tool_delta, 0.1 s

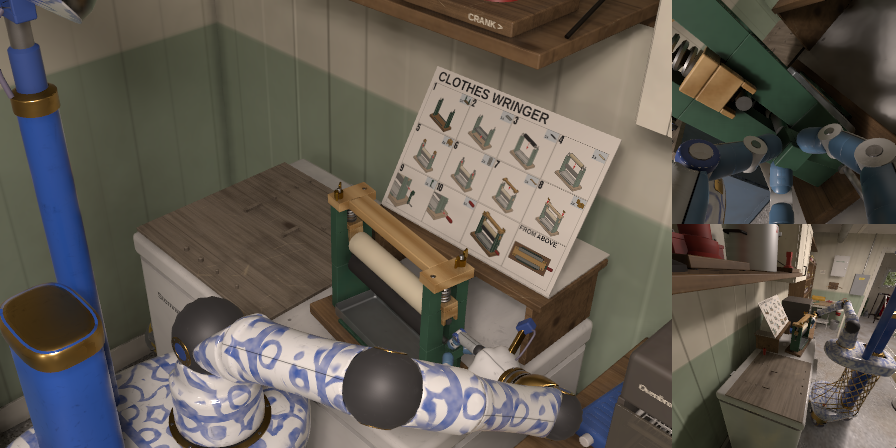R 189 975 1065, -44 30 85, 38 92 -13, 15, tips 0 -11 143, 16 10 145, -15 6 145. Base. Camera 1121, -1 56 83, 100 1 0

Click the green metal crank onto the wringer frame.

R499498508500500500485t500503499i483493491m521497489 B500500500
